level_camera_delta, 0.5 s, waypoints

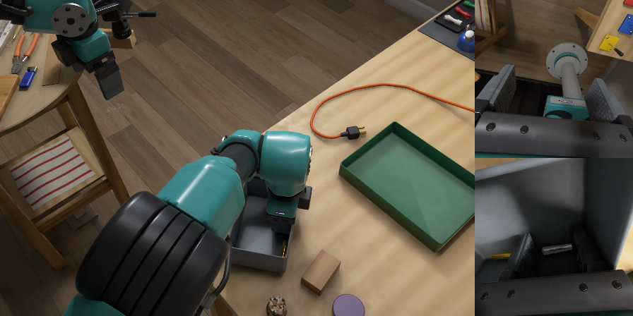R 49 790 455, 0 100 0, 24 0 97, 51. L -286 547 616, 0 100 0, 68 0 -73, 94. Camera 810, -4 79 61, 100 6 0

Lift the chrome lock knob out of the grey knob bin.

R500501500500500500486 L500500500
